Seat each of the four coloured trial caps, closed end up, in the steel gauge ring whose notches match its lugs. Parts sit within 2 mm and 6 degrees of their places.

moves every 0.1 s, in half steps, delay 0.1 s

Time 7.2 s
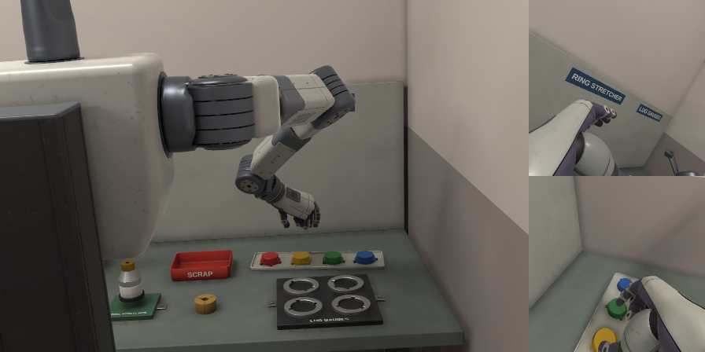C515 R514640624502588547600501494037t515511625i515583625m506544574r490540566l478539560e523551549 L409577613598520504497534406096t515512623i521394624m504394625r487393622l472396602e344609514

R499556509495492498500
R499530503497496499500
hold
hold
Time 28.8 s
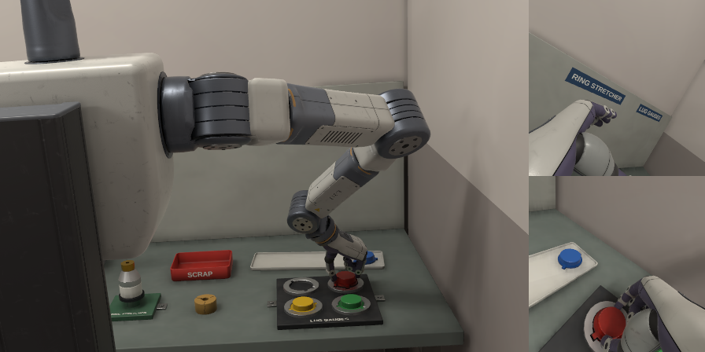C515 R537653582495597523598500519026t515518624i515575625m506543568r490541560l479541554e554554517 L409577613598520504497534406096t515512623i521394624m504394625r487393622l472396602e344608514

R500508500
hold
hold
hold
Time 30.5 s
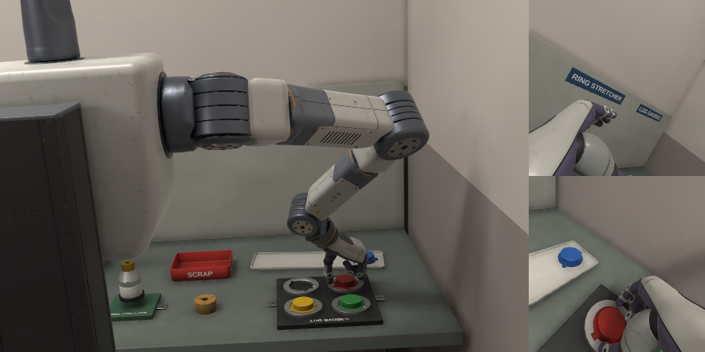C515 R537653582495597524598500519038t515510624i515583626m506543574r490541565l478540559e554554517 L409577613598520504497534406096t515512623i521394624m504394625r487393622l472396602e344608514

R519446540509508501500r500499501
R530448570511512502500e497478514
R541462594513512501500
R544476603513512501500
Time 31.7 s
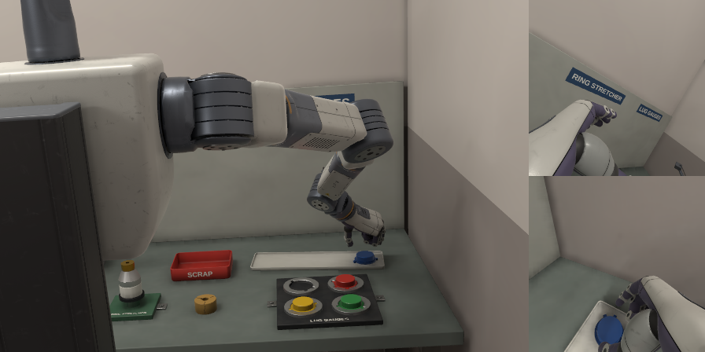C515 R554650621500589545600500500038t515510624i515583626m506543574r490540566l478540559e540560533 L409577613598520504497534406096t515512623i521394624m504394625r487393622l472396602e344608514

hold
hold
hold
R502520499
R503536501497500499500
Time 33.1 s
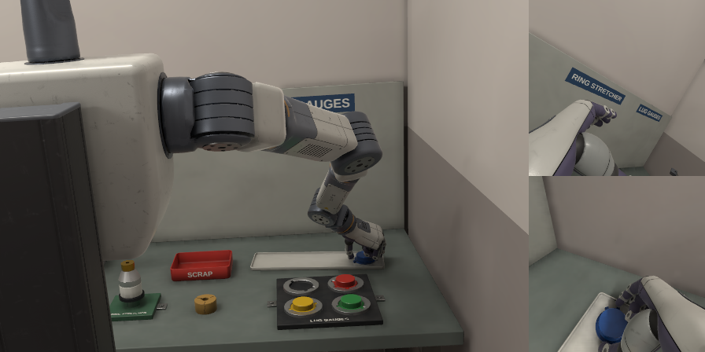C515 R554657621500590544600500500038t515510624i515583626m506543574r490540566l478540559e536565535 L409577613598520504497534406096t515512623i521394624m504394625r487393622l472396602e344608514

Rt500511500i500488500
Rt500499500i500497499
Rt500502499i501493498m500500498r500500498l501500499
Rt500503499m500500497r500500497l501500498
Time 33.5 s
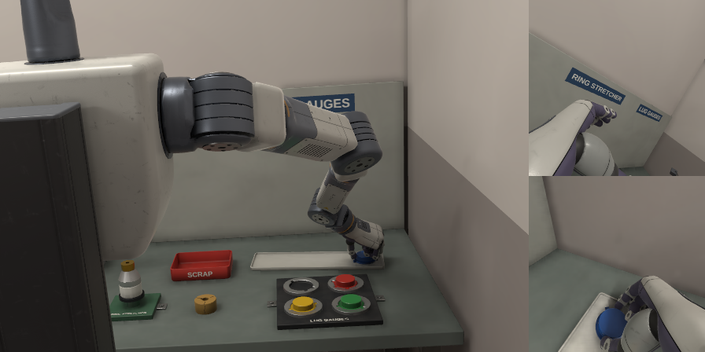C515 R554657621500590544600500500029t515516625i514576626m506543574r490540566l478540559e536565535 L409577613598520504497534406096t515512623i521394624m504394625r487393622l472396602e344608514

R497492499500506500500t500507499i501494499m500500497
R495476498500514500500m500500497r500500497l500500498
R483460487502530499500
R463454469502546499500t500506500m500500497r500501498l500500498
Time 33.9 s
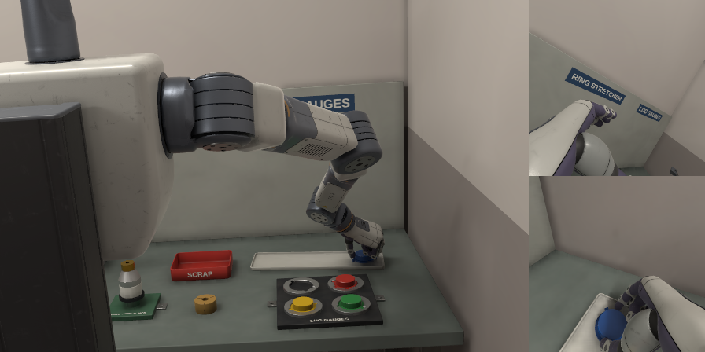C515 R554656621502590544600500496029t515516624i515575625m506543571r490540563l479540557e536564535 L409577613598520504497534406096t515512623i521394624m504394625r487393622l472396602e344608514

R437458451500554500500
R421464437500556500500e487486517
R412474428500554500500
R406482424500552500500r500501499l500501499
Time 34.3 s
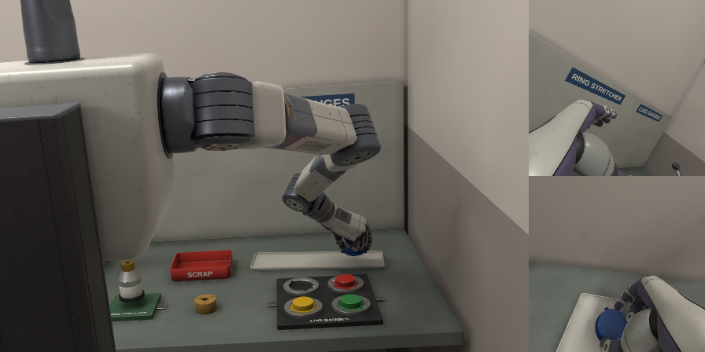C515 R545648613516589542594500465029t515516625i515575625m506543568r490541561l479540555e536561537 L409577613598520504497534406096t515512623i521394624m504394625r487393622l472396602e344608514

R404490420498552501500
R403498421498552501500
R406504424498552501500
R409512427500554500500
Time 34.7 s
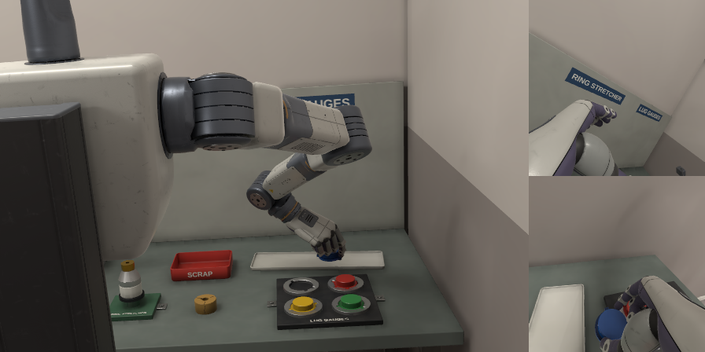C515 R525645596530589533574500433029t515516625i515575625m506543568r490542560l478541554e530564540 L409577613598520504497534406096t515512623i521394624m504394625r487393622l472396602e344608514

R421522435500554500500
R439528450498552501500e457526516
R460530468498544501500e461514516
R479526484500534500500
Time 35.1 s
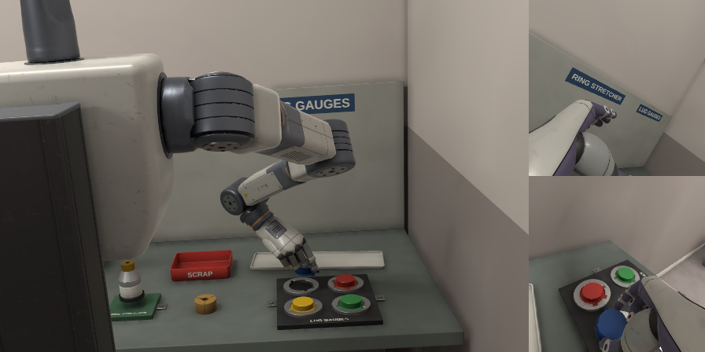C515 R512649584540589521547500412029t515516625i515575625m506543568r490542560l478541554e522569543 L409577613598520504497534406096t515512623i521394624m504394625r487393622l472396602e344608514

R492518495501522502500
R497510499
hold
hold
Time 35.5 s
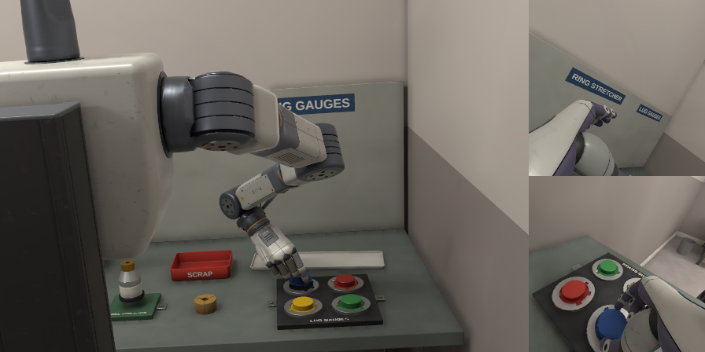C515 R510652583542589516535500406029t515516625i515575625m506543568r490542560l478541554e520570543 L409577613598520504497534406096t515512623i521394624m504394625r487393622l472396602e344608514

hold
R499500498
R500504496500496500500
R500506496
R501508497
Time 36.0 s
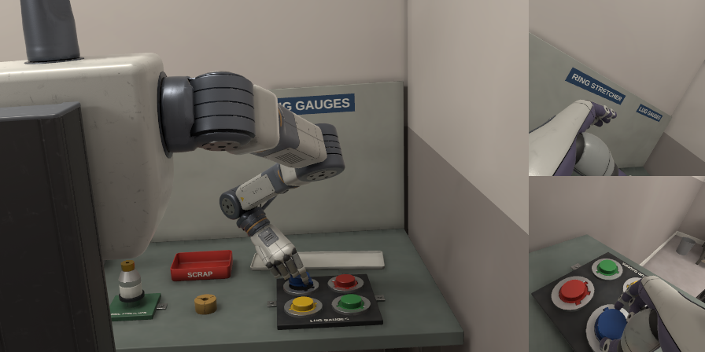C515 R510652582542590516536500407029t515516625i515575625m506543568r490542560l478541554e521570543 L409577613598520504497534406096t515512623i521394624m504394625r487393622l472396602e344608514

R500508500
R500510500
R500508500
R500506500
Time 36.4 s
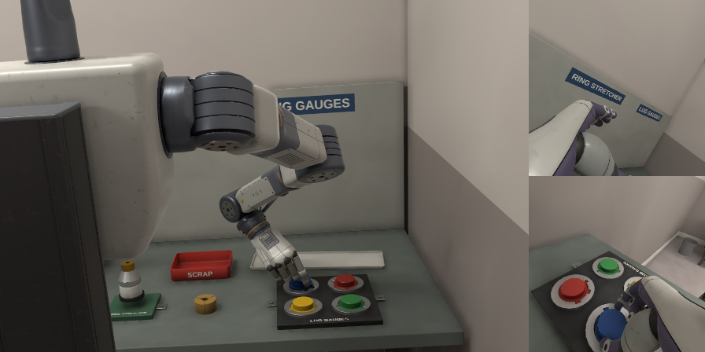C515 R510654582541590517537500407029t515516625i515575625m506543568r490542560l478541554e520571543 L409577613598520504497534406096t515512623i521394624m504394625r487393622l472396602e344608514

R500504500
hold
hold
hold
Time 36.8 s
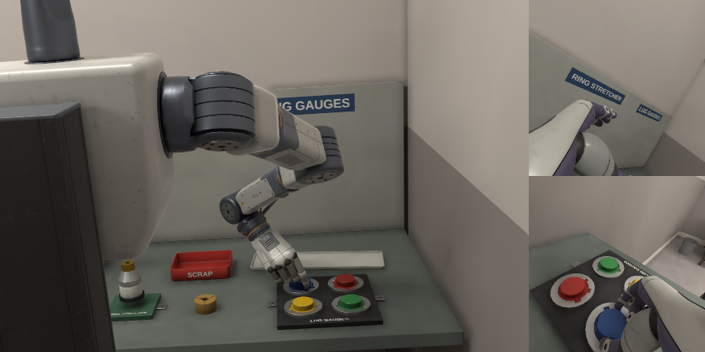C515 R510654582541590517537500407028t516516625i515575625m506543568r490542560l478541554e520572543 L409577613598520504497534406096t515512623i521394624m504394625r487393622l472396602e344608514

Rt500504499
Rt499500500i500499500m500500503r499500502l501499502
Rt499496500i500505500m500500506r500498504l501498503
Rt499495500i500507500m500500506l500499502
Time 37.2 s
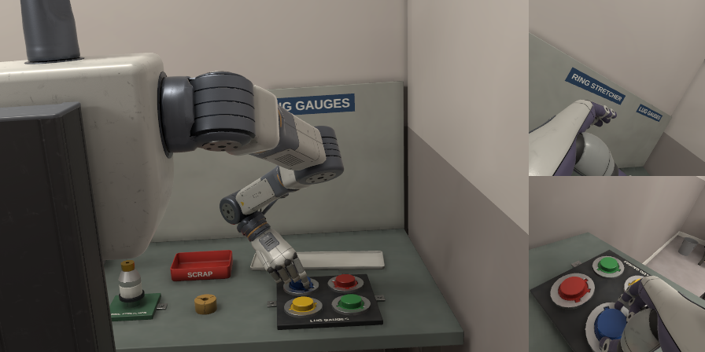C515 R510655582541590517537500407029t516516624i515576625m506543568r490542560l479540555e520572543 L409577613598520504497534406096t515512623i521394624m504394625r487393622l472396602e344608514

Rt500495500i500507500r500498503l500500502
Rt500497500r500500502l500500502
Rt500499500
Rr500501501l500500502
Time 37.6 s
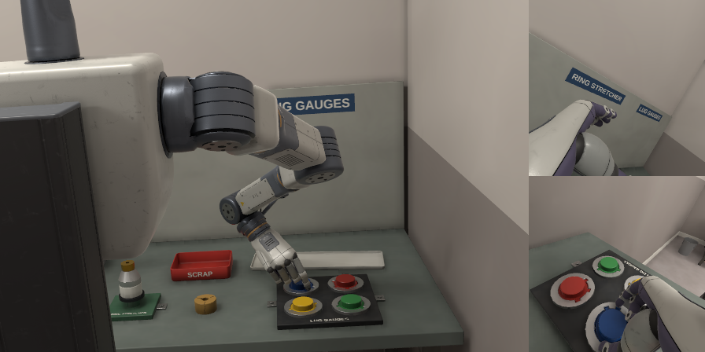C515 R510655582541590517537500407038t515511625i515583625m506543574r490540565l479539559e520572543 L409577613598520504497534406096t515512623i521394624m504394625r487393622l472396602e344608514

hold
Rr500500501
R500484500
R500458500
R515434499500488500500e537446503
R542424497500468500500e561428492
